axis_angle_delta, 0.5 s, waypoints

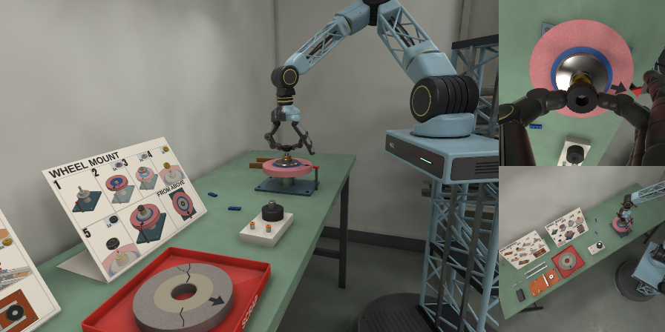R 503 -258 163, 0 -1 -100, -97 23 0, 36, tips 0 -31 157, 30 95 176, 0 28 160, -30 100 175. Camera 636 943 439, 2 -96 -27, -100 0 -6

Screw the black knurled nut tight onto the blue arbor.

position: 0.0 0.1 -1.0; rotation: 0.08 -0.21 -0.97 0.6; gripper: 2.1; thumb: 0.0 1.6 -0.7; index: 0.0 0.0 0.0; middle: 0.0 -2.7 -1.4; ring: 0.0 0.0 0.0
